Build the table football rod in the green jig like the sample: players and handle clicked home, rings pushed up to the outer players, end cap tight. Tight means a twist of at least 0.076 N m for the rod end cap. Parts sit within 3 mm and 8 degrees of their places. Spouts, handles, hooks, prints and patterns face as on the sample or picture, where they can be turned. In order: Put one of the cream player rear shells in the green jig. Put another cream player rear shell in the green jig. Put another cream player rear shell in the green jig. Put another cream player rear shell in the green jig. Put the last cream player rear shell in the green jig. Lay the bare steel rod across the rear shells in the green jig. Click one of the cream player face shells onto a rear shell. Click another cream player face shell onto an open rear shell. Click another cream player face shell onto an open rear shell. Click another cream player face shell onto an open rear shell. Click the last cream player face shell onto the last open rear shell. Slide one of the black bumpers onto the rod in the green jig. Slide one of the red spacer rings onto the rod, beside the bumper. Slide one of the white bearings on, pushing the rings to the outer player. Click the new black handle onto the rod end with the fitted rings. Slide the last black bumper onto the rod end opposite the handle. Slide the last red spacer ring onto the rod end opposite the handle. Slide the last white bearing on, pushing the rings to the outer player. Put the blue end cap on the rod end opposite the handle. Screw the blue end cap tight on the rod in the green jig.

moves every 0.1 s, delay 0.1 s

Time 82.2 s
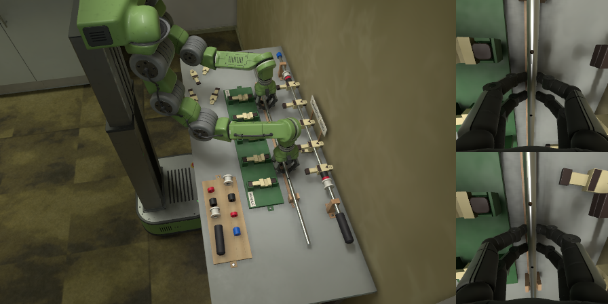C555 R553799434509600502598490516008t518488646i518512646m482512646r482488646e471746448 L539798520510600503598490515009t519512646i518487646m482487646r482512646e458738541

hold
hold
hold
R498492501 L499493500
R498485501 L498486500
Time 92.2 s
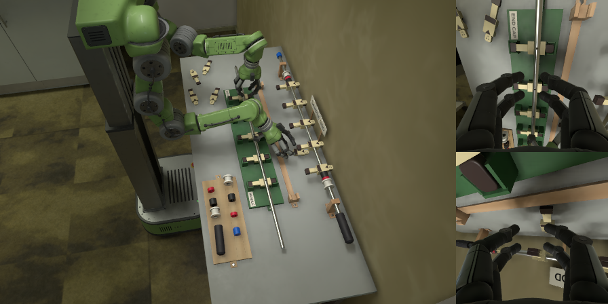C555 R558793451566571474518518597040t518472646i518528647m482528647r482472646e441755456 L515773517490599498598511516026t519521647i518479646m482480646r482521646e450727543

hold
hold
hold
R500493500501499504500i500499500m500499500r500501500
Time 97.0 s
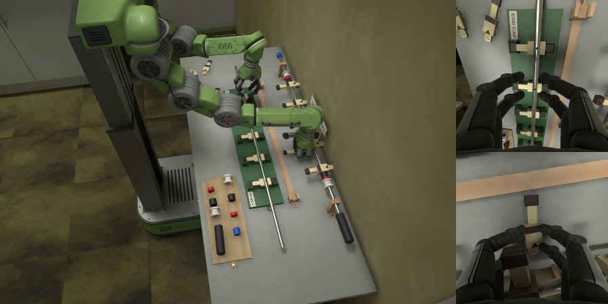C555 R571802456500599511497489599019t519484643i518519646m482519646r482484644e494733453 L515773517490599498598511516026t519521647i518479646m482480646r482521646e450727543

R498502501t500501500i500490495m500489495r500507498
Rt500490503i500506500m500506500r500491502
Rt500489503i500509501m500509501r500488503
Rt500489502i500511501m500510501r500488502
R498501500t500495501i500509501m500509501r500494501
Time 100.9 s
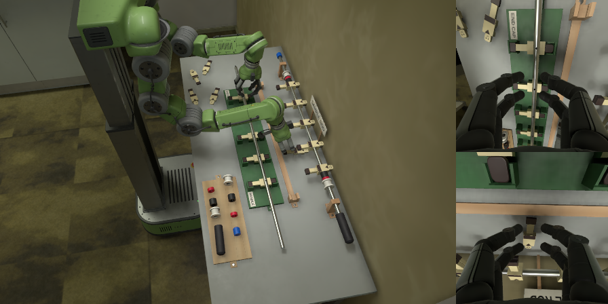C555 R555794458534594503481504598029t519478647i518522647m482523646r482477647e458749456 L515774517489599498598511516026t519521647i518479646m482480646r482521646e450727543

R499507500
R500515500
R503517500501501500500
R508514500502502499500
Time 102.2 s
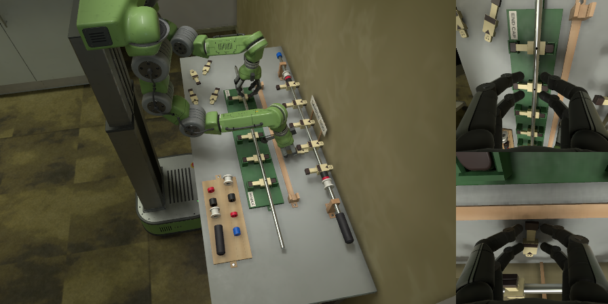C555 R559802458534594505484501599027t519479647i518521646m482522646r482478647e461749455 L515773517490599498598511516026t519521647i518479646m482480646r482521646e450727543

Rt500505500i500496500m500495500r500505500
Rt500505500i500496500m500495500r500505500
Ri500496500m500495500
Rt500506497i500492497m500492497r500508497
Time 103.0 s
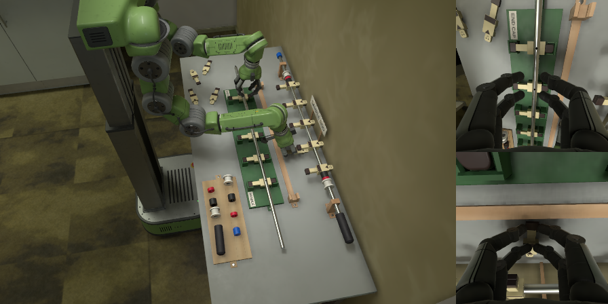C555 R559802458534594505484501599016t519485646i518517646m482508644r482492644e461750455 L515773517490599498598511516026t519521647i518479646m482480646r482521646e450727543

Rr500501500
hold
R499500499
R499500495
R500501491
R501501489
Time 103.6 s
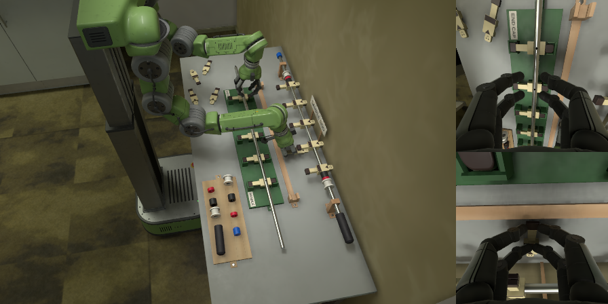C555 R559802457534594505484501599016t519486646i518517646m482508644r482493644e461749455 L515773517490599498598511516026t519521647i518479646m482480646r482521646e450727543

R501501489i500490497
R500501492
hold
hold
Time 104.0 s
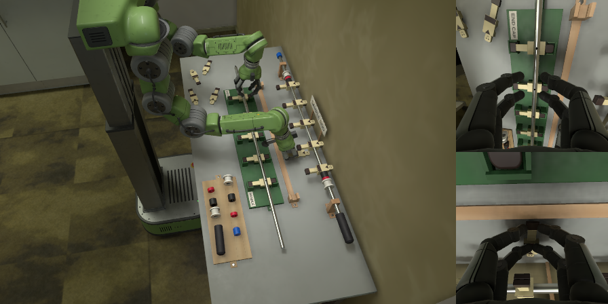C555 R560802453534594505484500599016t518486646i518517646m482508644r482493644e462749454 L515773517490599498598511516026t519521647i518479646m482480646r482521646e450727543

hold
R499500500t500503499i500495499
R499499500t500501500i500499500m500499500r500501500
Rt500499500i500501500m500501500r500499500
R499498500t500498500i500502500m500502500r500498500
Rt500498500i500502500m500503500r500497500
Rt500497500i500503500m500504500r500496500
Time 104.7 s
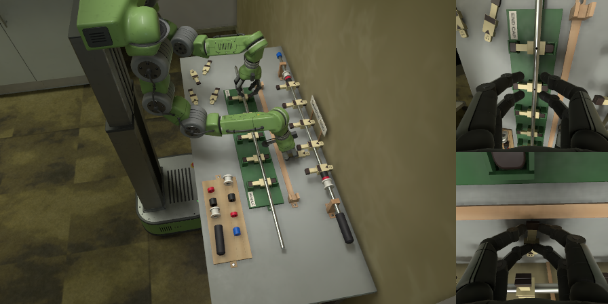C555 R560802453534594505484501599019t518484647i518519647m482508644r482492644e462749454 L515773517490599498598511516026t519521647i518479646m482480646r482521646e450727543

Rt500495500i500505500m500510502r500489502
Rt500495500i500503500m500510502r500489502
Ri500501500m500509502r500490502
R496498500m500506501
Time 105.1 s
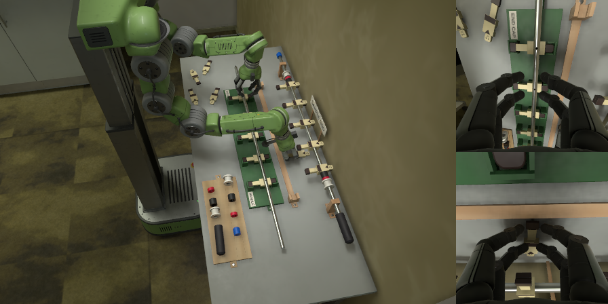C555 R560802453534594505484501599028t518479647i518523647m482516645r482484645e462749454 L515773517490599498598511516026t519521647i518479646m482480646r482521646e450727543

R490494500501500501500
R486492501
R491493501501500501500r500499500
hold
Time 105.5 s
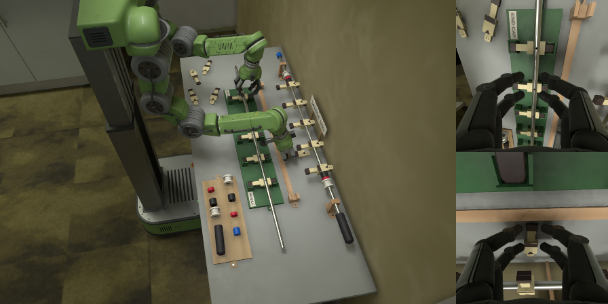C555 R557800453533594506484500599029t518478647i518523647m482522646r482478646e460749454 L515773517489599498598511516026t519521647i518479646m482480646r482521646e450727543

hold
hold
R505491500500502503500t500496500i500504500m500504500r500496500
R511484499500504508500t500493500i500507500m500507500r500493500
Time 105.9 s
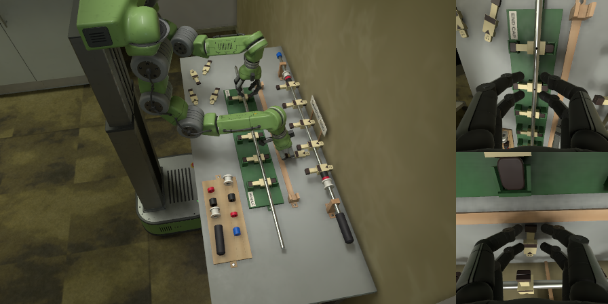C555 R556799453532594506484499599029t518478647i518523647m482522646r482478646e460749454 L515773517490599498598511516026t519521647i518479646m482480646r482521646e450727543

R520486497500508514500i500506500
R524494497499511517500
R519497498499509513500
R509497499499505507500
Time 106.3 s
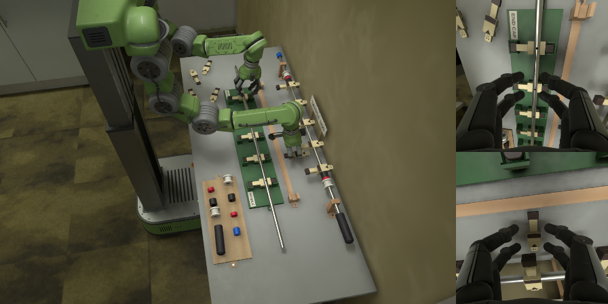C555 R564795452516599503495497600042t518471647i518529647m482528646r482471646e477742453 L515773517490599498598510516026t519521647i518479646m482480646r482521646e450727543

R502498500500502503500
hold
R498499500500500500500
R499499500
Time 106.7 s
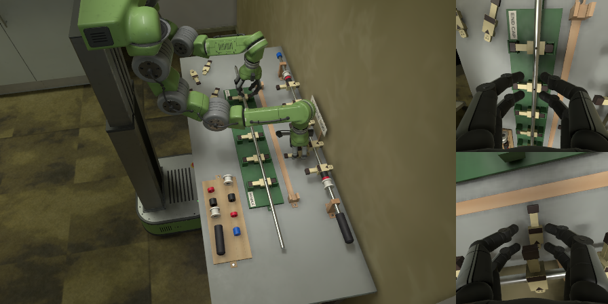C555 R566795452509600502500498600042t518471647i518529647m482529646r482471646e484738453 L515773517490599498598511516026t519521647i518479646m482480646r482521646e450727543

hold
hold
R502507504501499498500
R505515507502498497500
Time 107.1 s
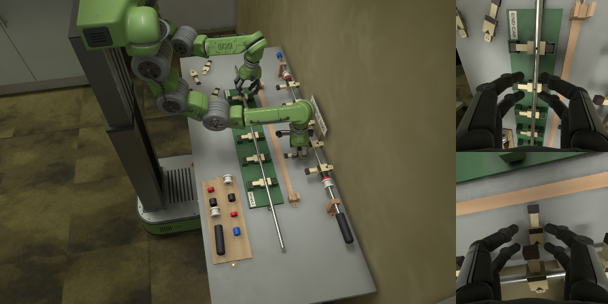C555 R566795451509600502500498600042t518471647i518529647m482529646r482471646e484738453 L515774517489599498598511516026t519521647i518479646m482480646r482521646e450727543

R508518507500496502500
R510515504497494507500
R510510503496494507500
R506507502497496506500
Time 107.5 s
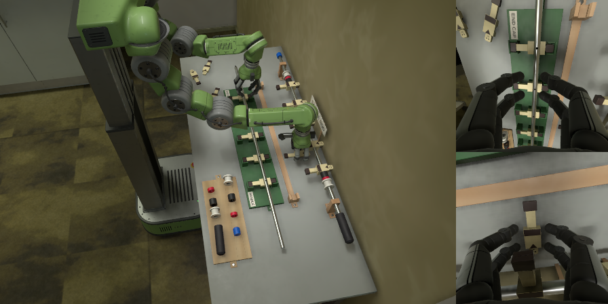C555 R570802454505600502494498600042t518471647i518529647m482529646r482471646e489736454 L515773517490599498598510516026t519521647i518479646m482480646r482521646e450727543

R502502501
hold
hold
hold
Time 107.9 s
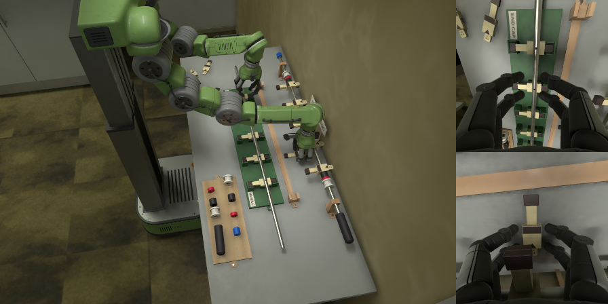C555 R572804454500600500491500600042t518471647i518529647m482529646r482471646e495732455 L515774517490599498598511516026t519521647i518479646m482480646r482521646e450727543

Rt500503500i500497500m500498500r500502500
Rt500509500i500492500m500492500r500508500
Rt500503500i500498500m500498500r500502500
Rt500510497i500485496m500486496r500514496
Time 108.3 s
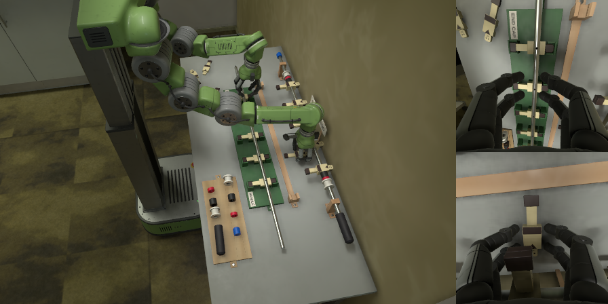C555 R572804454500600500491500600037t518474647i518527647m482527646r482473646e495732455 L515773517490599498598511516026t519521647i518479646m482480646r482521646e450727543

Rt500522491i500468487m500469487r500531487
Rt500533483i500456474m500456475r500544475
Rt500533482i500455472m500456473r500544473
Rm500457474
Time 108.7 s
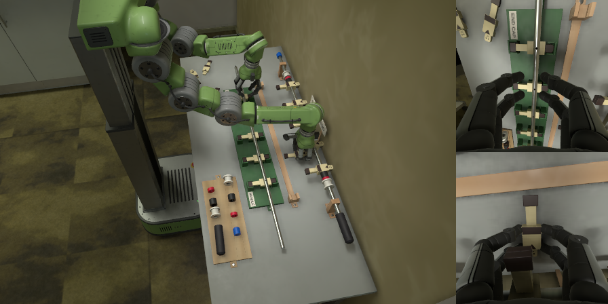C555 R572804454500600500491500600025t518479646i518520645m482520645r482479645e495732455 L515773517490599498598511516026t519521647i518479646m482480646r482521646e450727543

Rt500532483r500543474
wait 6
R498495501
R496491500500501500500
R485491497500506503500
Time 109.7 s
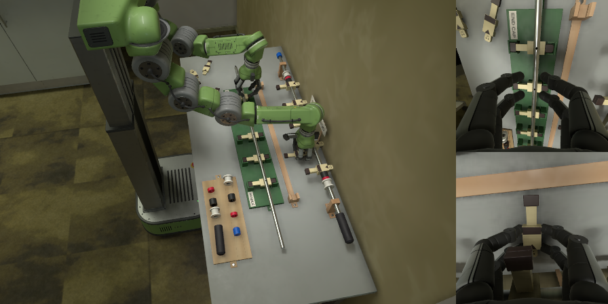C555 R572803454500600500491500600024t519480645i518520645m482520645r482480645e494732455 L515773517490599498598511516026t519521647i518479646m482480646r482521646e450727543

R471492495501512507500
R459487499502512507500
R455480502503509505500
R463468495502503503500
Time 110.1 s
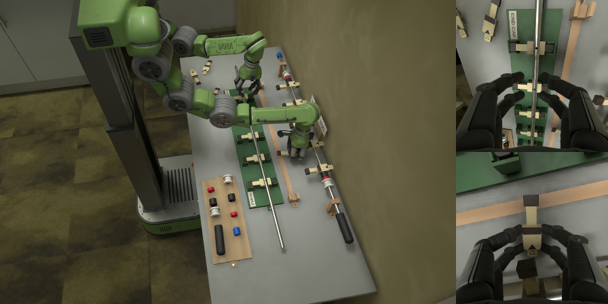C555 R561799453494600502504498600024t519480645i518520645m482520645r482480645e488735454 L515774517489599498598511516026t519521647i518479646m482480646r482521646e450727543

R475460482501498501500
R476470465500494499500
R470488451499491497500
R466500445498490497500
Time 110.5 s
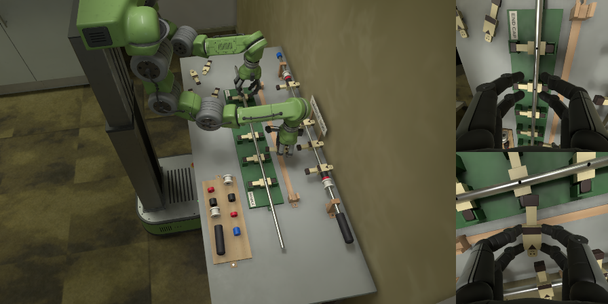C555 R549786445494600504503497600024t519480645i518520645m482520645r482480645e477736451 L515773517489599498598511516026t519521647i518479646m482480646r482521646e450727543

R466504445498490497500
R469504451498491497500
R474504460498492498500
R483502475498495499500
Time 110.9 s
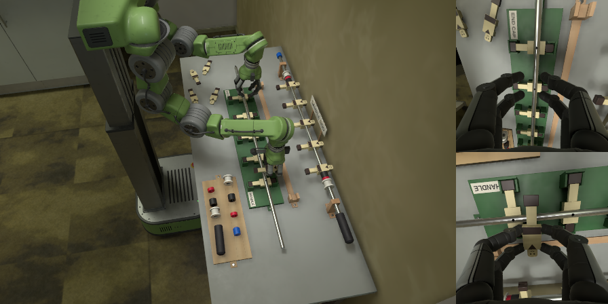C555 R535787423499600502489498599024t519480645i518520645m482520645r482480645e464739446 L515773516489599498598511516026t519521647i518479646m482480646r482521646e450727543

R492501489
R497500497499499500500
hold
hold
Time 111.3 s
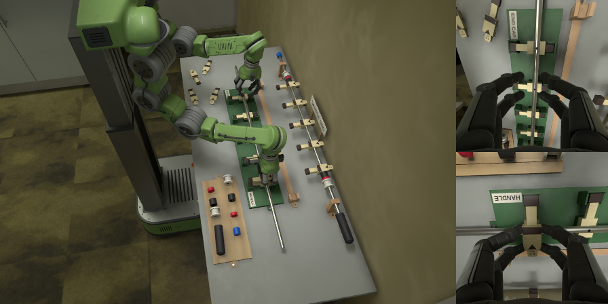C555 R531788416500600500484500599024t519480645i518520645m482520645r482480645e461739445 L515773517489599498598511516026t519521647i518479646m482480646r482521646e450727543

hold
R499506501
R500512501499500501500
R500513501
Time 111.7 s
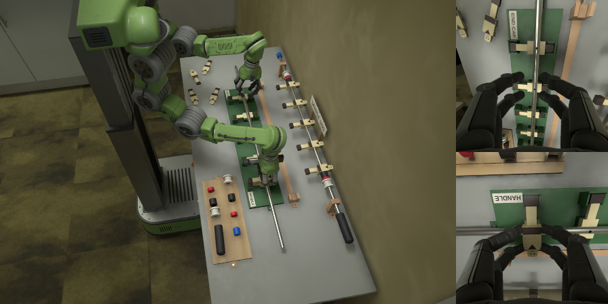C555 R531789416500600500484500599024t519480645i518520645m482520645r482480645e461740445 L515773517490599498598511516026t519521647i518479646m482480646r482521646e450727543

R499509500
R499507500
R499506501500500499500
R498508501
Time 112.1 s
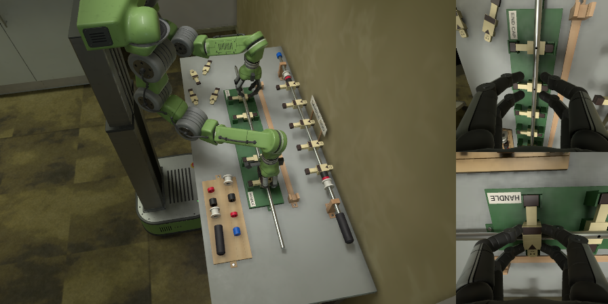C555 R531793416499600499484501599024t519480645i518520645m482520645r482480645e461741445 L515774517489599498598511516026t519521647i518479646m482480646r482521646e450727543

R498512500
R498515500
R498518500
R498518500
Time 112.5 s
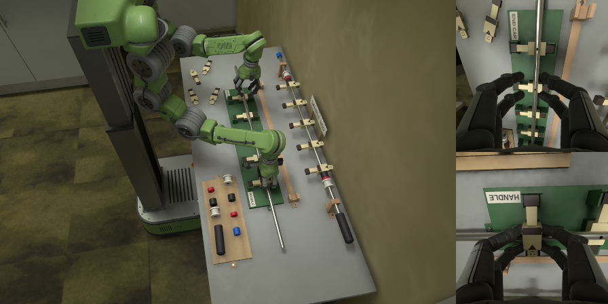C555 R532794416501600499484501599024t519480645i518520645m482520645r482480644e461742445 L515773517490599498598510516026t519521647i518479646m482480646r482521646e450727543

hold
R498514500
R498509500
R498505500
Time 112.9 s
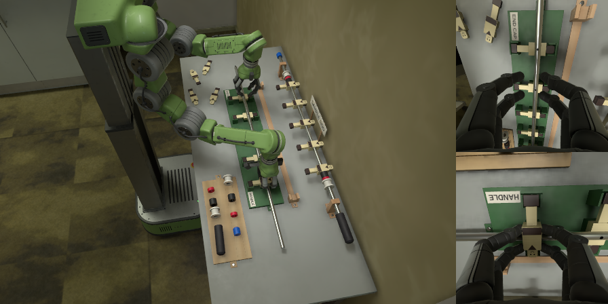C555 R532794416501600499484502599024t519480645i518520645m482520644r482480644e461742445 L514773517490599498598510516026t519521647i518479646m482480646r482521646e450727543

R498501500
R498501500
R498501500
hold
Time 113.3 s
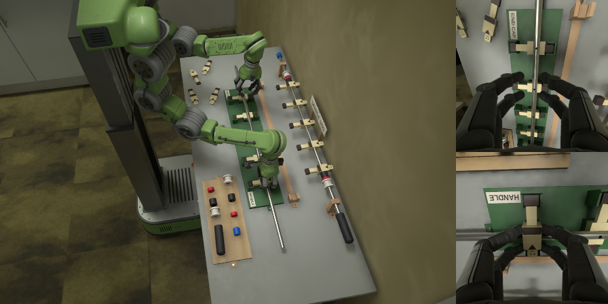C555 R532794416500600499484501599024t519480645i518520645m482520644r482480644e461742445 L515774517489599498598511516026t519521647i518479646m482480646r482521646e451727543

hold
R498500500t500524489i500465482m500465483r500534483
R498499500t500509497i500487496m500487496r500513496
Rt500499500i500500501m500500501r500500501
R498499500t500499500i500501500m500501500r500499500
Rt500498500i500501500m500501500r500499500
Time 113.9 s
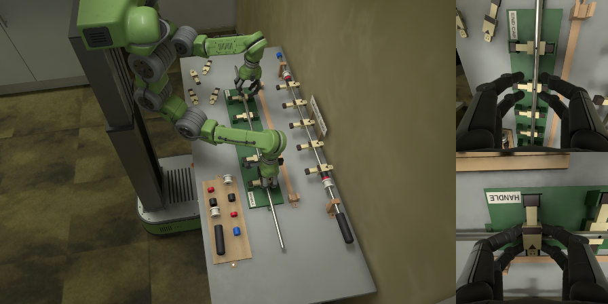C555 R531793416500600499484501599028t519479645i518522646m482522646r482479646e461742445 L515773517489599498598511516026t519521647i518479646m482480646r482521646e450727543

Ri500501499m500501499r500499499
R499498501
R499488501r500499499
R499478501
R499472501t500499500i500501500r500499500
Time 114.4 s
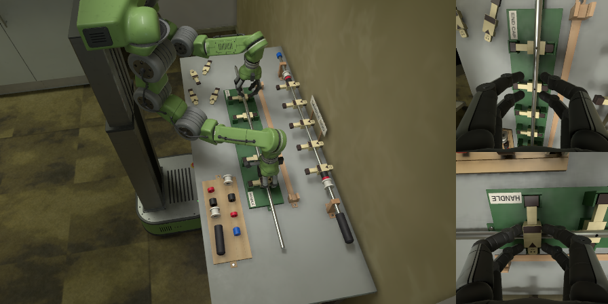C555 R531790416500600499484501599031t519477645i518524645m482523645r482477645e461741445 L515773517489599498598511516026t519521647i518479646m482480646r482521646e450727543

R499474501t500498501i500502501m500502501r500498502
R499483501t500497501i500503501m500503501r500497502e503488499 Le501501500
Rt500497501
Rm500502501
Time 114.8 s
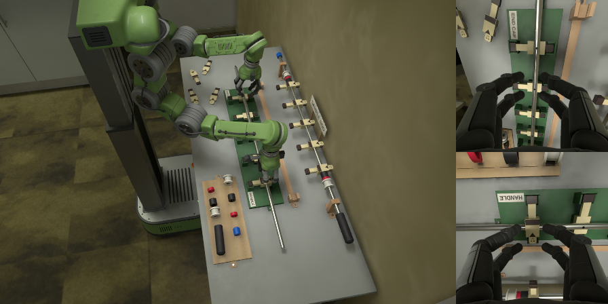C555 R531782416500600499484501599035t519475646i518526646m482525646r482474646e462737445 L515773517490599498598511516026t519521647i518479646m482480646r482521646e450727543

Rr500499500
Rt500499500
Rr500499500
B500498500
B498492500
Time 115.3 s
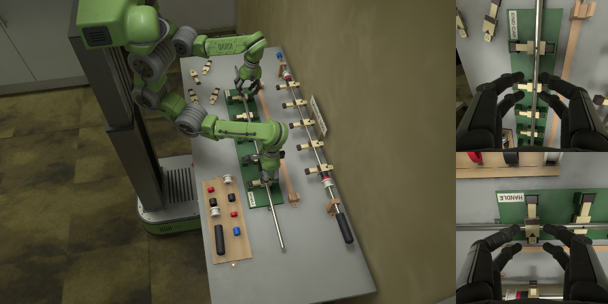C555 R531782416499600499484501599037t519473646i518526646m482527646r482473646e462736445 L515773517490599498598511516026t519521647i518479646m482480646r482521646e450727543

B495484500
B492475500
B489467499
B487460499
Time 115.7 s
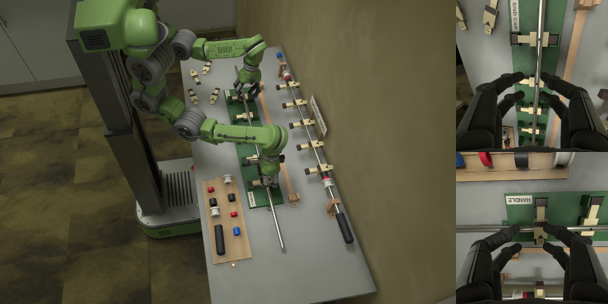C555 R530782409499600499484501599038t519473646i518526646m482527646r482473646e461736439 L514774510489599498598511516026t519521647i518479646m482480646r482521646e449727537

B485454499
B483448500
B482444500
B481442500
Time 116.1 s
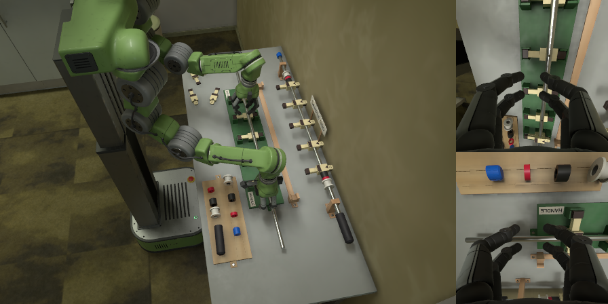C555 R527782387499600499484501599038t519473646i518526646m482527646r482473646e458736419 L511773487490599498598511516026t519521647i518479646m482480646r482521646e446727517

B481440499
B481440499
B481440499
B481443499
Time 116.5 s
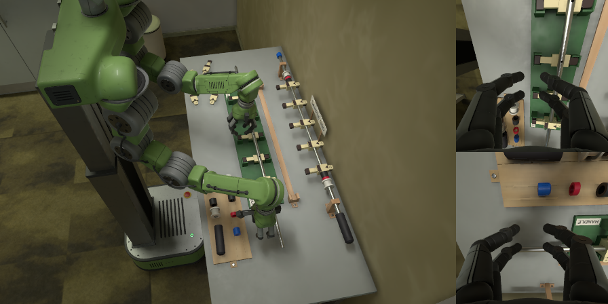C555 R523782360499600499484501599038t519473646i518526646m482527646r482473646e454736393 L507773460490599498598511515026t519521647i518479646m482480646r482521646e443727490

B482446499
B484451500
B486457500
B489464500
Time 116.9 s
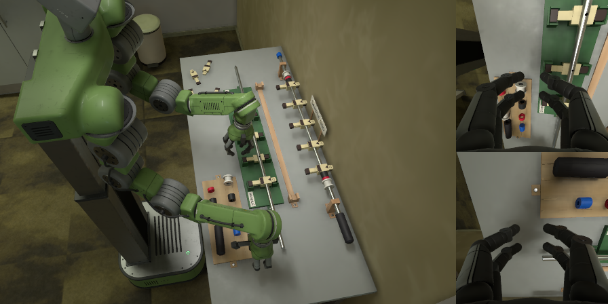C555 R519782336500600499484500599038t519473646i518526646m482527646r482473646e450736368 L503773437490599498598511515026t519521647i518479646m482480646r482521646e439727466

B491471499
B493478500
B496487500
hold
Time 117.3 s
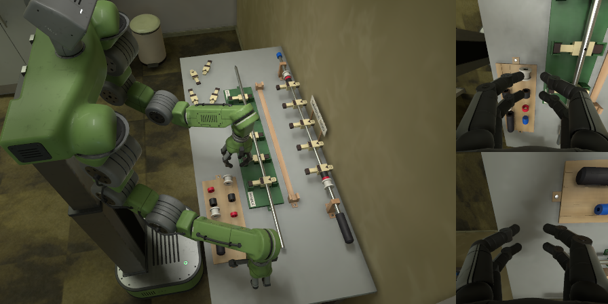C555 R517782324499600499484500599038t519473646i518526646m482527646r482473646e448736355 L502773425489599498598511515026t519521647i518479646m482480646r482521646e437727453

hold
hold
hold
hold
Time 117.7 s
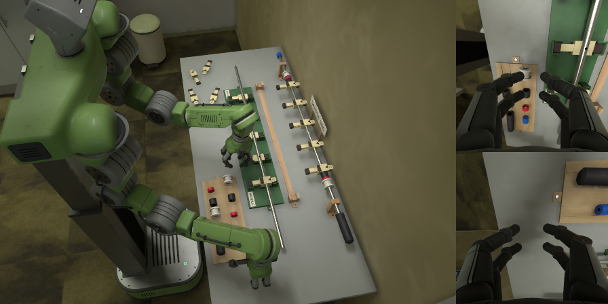C555 R517782325499600499484501599038t519473646i518526646m482527646r482473646e448736354 L502774426489599498598511515026t519521647i518479646m482480646r482521646e437727451

hold
hold
hold
hold
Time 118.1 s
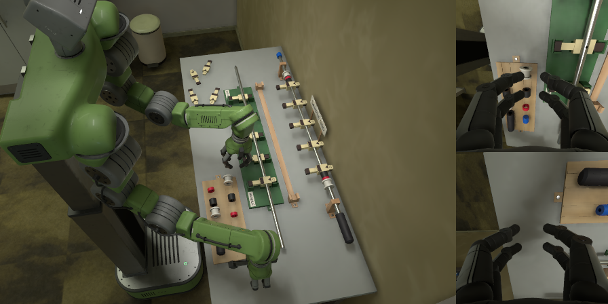C555 R517782323499600499484500599038t519473646i518526646m482527646r482473646e448736354 L501773424490599498598511515026t519521647i518479646m482480646r482521646e437727451

hold
L502501515t500504499i500496500m500496500r500504500e499498505
Re500500500 L505504530500499499500t500509499i500492500m500491500r500509500e498496510
L508506545500498499500t500508500i500492500
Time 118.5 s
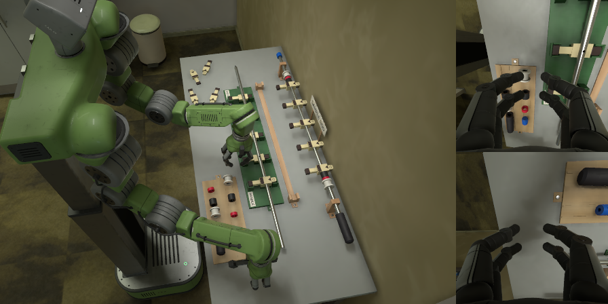C555 R517782324499600499484501599038t519473646i518526646m482527646r482473646e448736354 L502774429490599498598511515029t519523646i518478646m482478646r482522646e437727452

L509508555501498499500
L509508561501498498500
L507509562501497498500
L504510563501497498500
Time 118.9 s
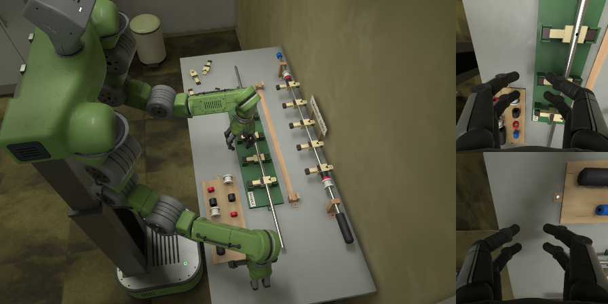C555 R517782324499600499484501599038t519473646i518526646m482527646r482473646e448736354 L506777452492600498598509518043t519529647i518471646m482471646r482529646e436727458

L500510563501498499500
L494509562501498499500
L488510561501497498500
L483511560502497498500
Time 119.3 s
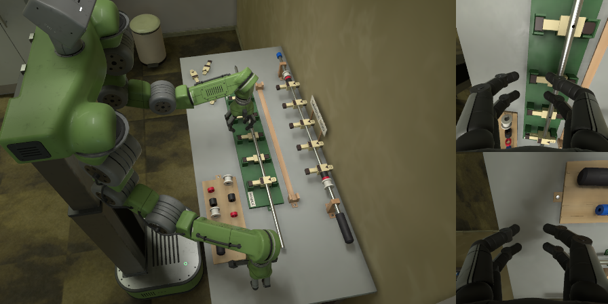C555 R517782324499600499484501599038t519473646i518526646m482527646r482473646e448736354 L506782478493600498597507522043t519529647i518471646m482471646r482530646e435728465

L478510558502497498500
L472510555501497498500
L467511552501497499500
L462510550501497499500
